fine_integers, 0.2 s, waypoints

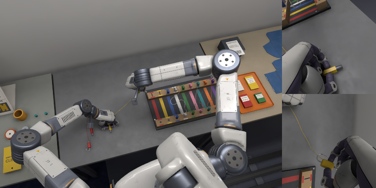R 533 -85 967, 2 -43 -90, 66 68 -31, 5, tips 18 32 107, 18 60 107, 6 45 66, -10 42 60, -21 41 54. L 446 118 796, -31 5 -95, 5 100 4, 2, tips 18 -34 106, 19 -58 108, 6 -44 67, -10 -40 60, -21 -40 54. Base. Camera 44 86 1936, 43 -16 -89, -34 -94 0
53258,-8454,96723,10221,27163,-6113,497,1783,3205,10688,1848,5952,10750,624,4452,6633,-963,4186,5953,-2115,4069,5351,44630,11760,79644,-631,-28273,-671,231,1778,-3374,10597,1858,-5841,10762,616,-4369,6687,-969,-4047,5999,-2117,-4014,5420,0,0,0

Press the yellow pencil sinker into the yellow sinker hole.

53247,-8455,96730,10221,27163,-6113,123,1786,3415,10591,1913,5662,10572,624,4454,6594,-970,4185,5971,-2077,4072,5348,44541,11806,80944,-630,-28275,-671,0,1788,-3483,10521,1858,-5535,10681,613,-4366,6652,-980,-4085,5972,-2072,-4030,5399,-1,-12,-1
